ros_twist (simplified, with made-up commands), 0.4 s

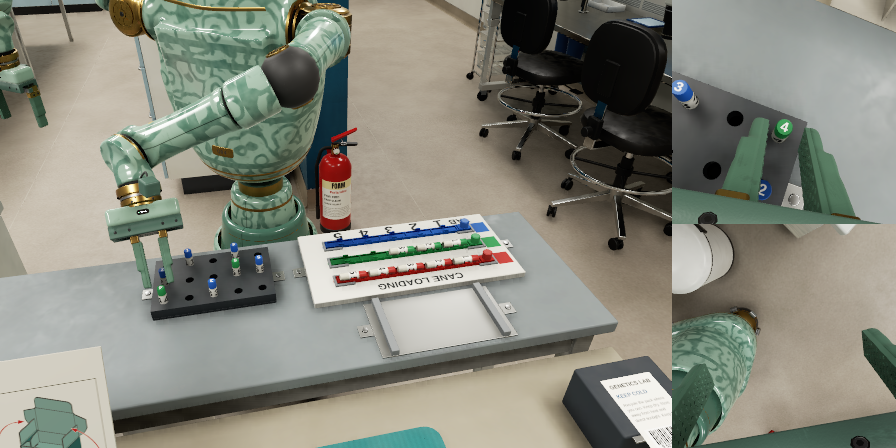R 320 -431 966, 0 0 -100, 0 -100 0, 110. L 611 182 910, 47 46 -76, 70 -71 0, 24. Base. Camera 1077 692 1457, -75 -32 -57, -39 92 0

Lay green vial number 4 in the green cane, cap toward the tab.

right_twist: {linear: {x: 0.000, y: 0.000, z: 0.000}, angular: {x: 0.00, y: 0.00, z: 0.00}}
right_gripper: {position: 0.110}
left_twist: {linear: {x: -0.002, y: 0.001, z: -0.034}, angular: {x: 0.02, y: 0.01, z: -0.02}}
left_gripper: {position: 0.024}
cmd_vel: {linear: {x: 0.000, y: 0.000}, angular: {z: 0.000}}
